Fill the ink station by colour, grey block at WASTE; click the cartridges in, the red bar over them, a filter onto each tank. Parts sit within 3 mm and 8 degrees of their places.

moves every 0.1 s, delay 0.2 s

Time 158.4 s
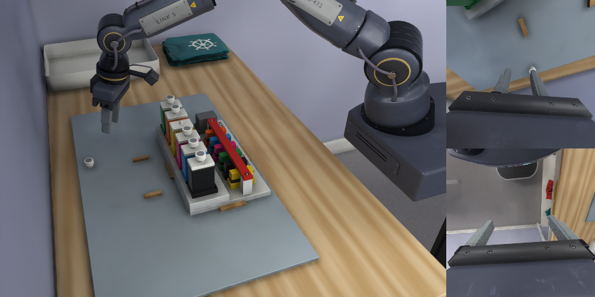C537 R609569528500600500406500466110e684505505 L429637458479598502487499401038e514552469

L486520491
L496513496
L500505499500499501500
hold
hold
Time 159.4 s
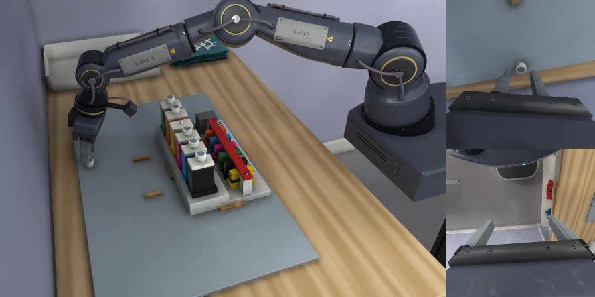C537 R609569528500600500406500466110e684505505 L417653451476597500500500400038e506573462

hold
L501501499
hold
L502499499500500500472
hold
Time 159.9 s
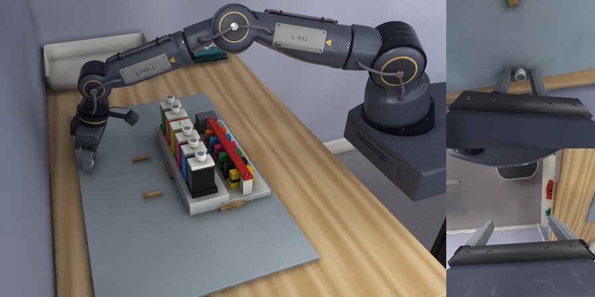C537 R609569528500600500406500466110e684505505 L417658451476597500500500400038e505577462

hold
L501499500
hold
hold
hold
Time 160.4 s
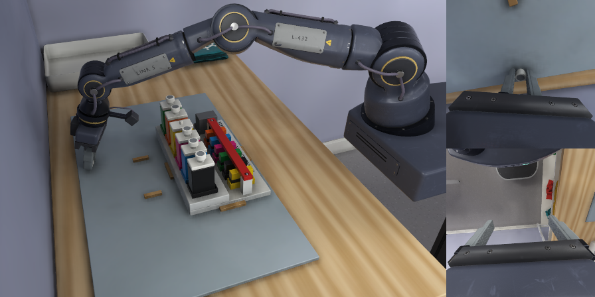C537 R609569528500600500406500466110e684505505 L417658451476597500500500400021e505577462

hold
L502493499
L503482500
L511471501e506471510
L526466501e513451517
L538464502
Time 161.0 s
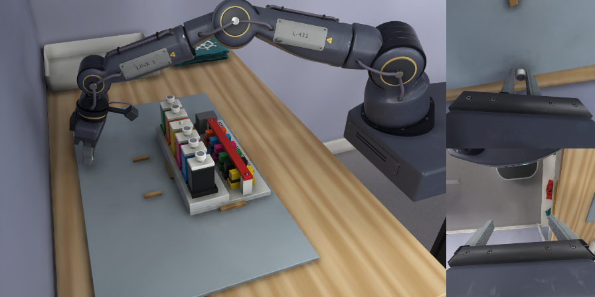C537 R609569528500600500406500466110e684505505 L418653451475597500500500400020e506574462

L546468504
L549474503500500499500
L550475503
L549475503
L550474504
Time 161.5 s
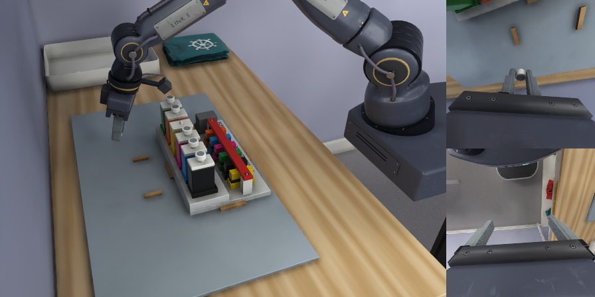C537 R609569528500600500406500466110e684505505 L439637453475597500500500400020e519543469

L551474504
L550474503
L546482503
L538496502
L525507501
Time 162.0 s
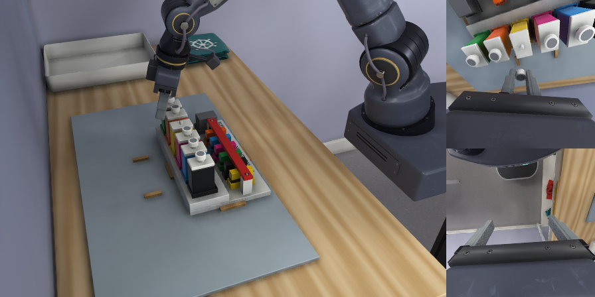C537 R609569528500600500406500466110e684505505 L466623454475597501500500400020e540520466

L512510500
L504507500
L501503500
L501500499
hold
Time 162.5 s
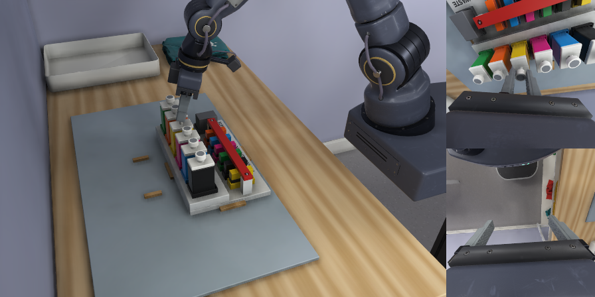C537 R609569528500600500406500466110e684505505 L475626455476597500500500400020e546516463

hold
L501504500
L501508500
L502509499
L502507499
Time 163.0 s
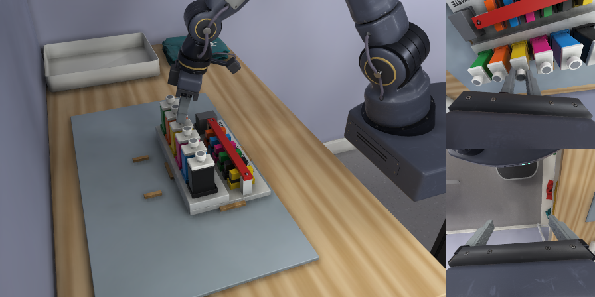C537 R609569528500600500406500466110e684505505 L475628455476597500500500400020e545516464

L502510500
L502512500
L502512500
hold
hold
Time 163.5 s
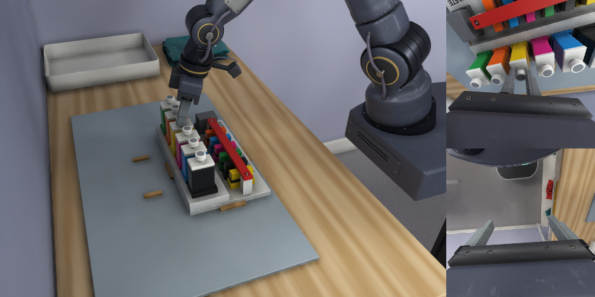C537 R610569528500600500406500466110e684505505 L475629455474597500500500400020e543517464

L502506499
L502501499500500498512
L502500499
hold
hold
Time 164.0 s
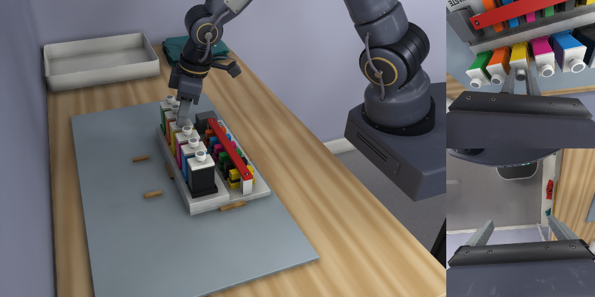C537 R609569528500600500406500466110e684505505 L475629455475597500500500400020e544517464

hold
hold
L501497500
L501487500
L501475503e515491499
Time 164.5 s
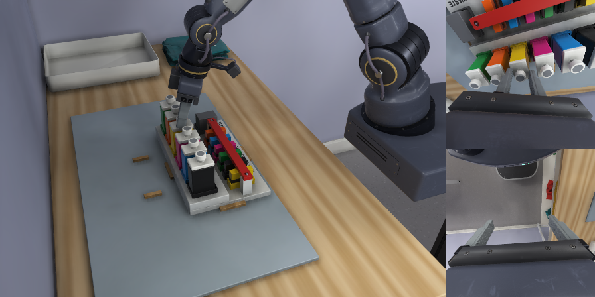C537 R609569528500600500406500466110e684505505 L475630455476597500500500400032e544517464

L501466514
L500464529
L498470541
L498479549499500500540
L498484552499500500540
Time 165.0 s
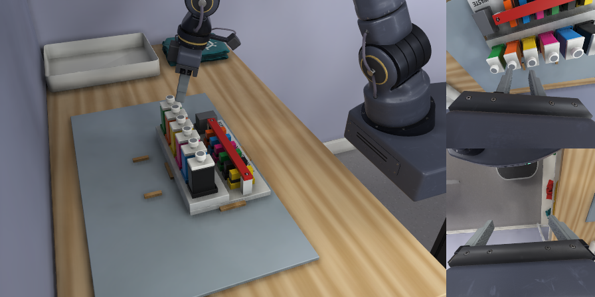C537 R609569528500600500406500466110e684505505 L474615464476597501500501400032e552513463

L498484552500500500540
L498484552501500500540
L498486550501500500540
L498494545500500500540
L499503535500500500540
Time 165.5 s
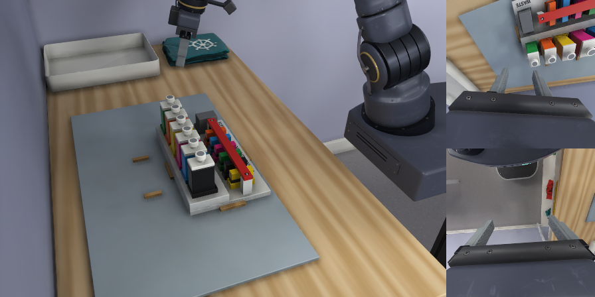C537 R609569528500600500406500466110e684505505 L473606492476597500500500400055e555513473

L500507519501500501534
L501507506
L502504500
hold
hold
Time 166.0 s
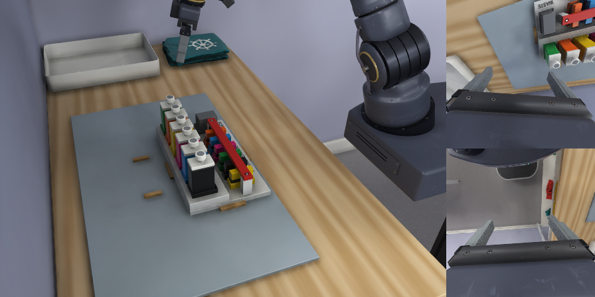C537 R609569528500600500406500466110e684505505 L472608505475597500500500400110e554517483

L501499499
hold
hold
hold
hold
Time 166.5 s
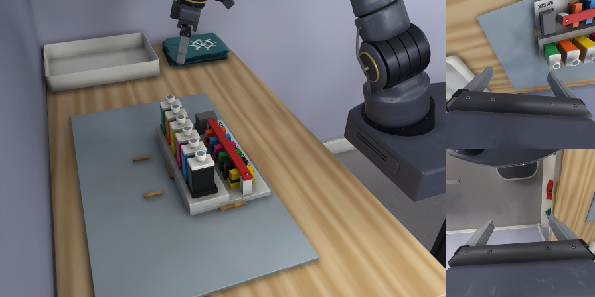C537 R609569528500600500406500466110e684505505 L472608505475597500500500400110e554517483

hold
hold
hold
hold
hold
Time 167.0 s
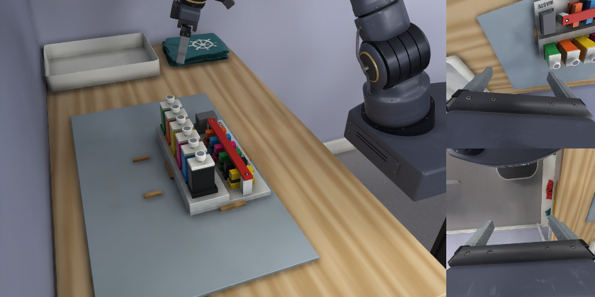C537 R609569528500600500406500466110e684505505 L472608505475597500500500400110e554517483

done
